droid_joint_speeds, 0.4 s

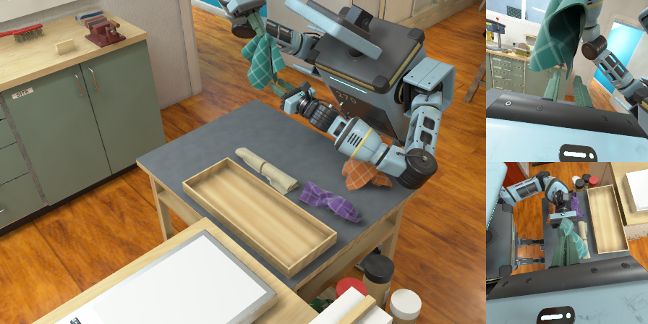R joints 154 24 -59 59 125 -105 -31, 498 -101 1296, 0 67 -74, 100 6 5, 2. L joints 108 33 -62 110 -40 22 -51, 479 -57 1124, -1 -99 16, -100 1 1, 27. Torso joints 307. Base. Camera 1425 945 1890, -48 -62 -62, -76 65 -6

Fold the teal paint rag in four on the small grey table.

[0.00, 0.00, 0.00, 0.00, 0.00, 0.00, 0.00, 0.97, 0.16, -0.12, -0.13, -0.08, -0.05, -0.08, 0.10, 0.76, 0.000, 0.000, 0.000, 0.000]
